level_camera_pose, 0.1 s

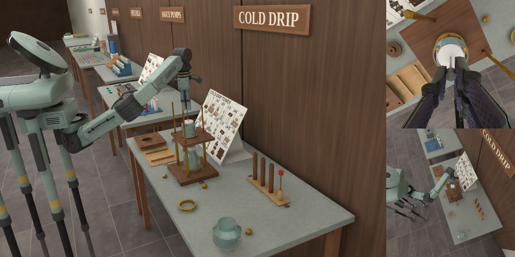R -64 482 1485, 1 100 0, -12 0 -99, 11. Base. Camera 854, -3 38 93, 100 7 0
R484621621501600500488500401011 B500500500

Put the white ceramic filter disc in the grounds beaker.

R484621621501600500488500401006
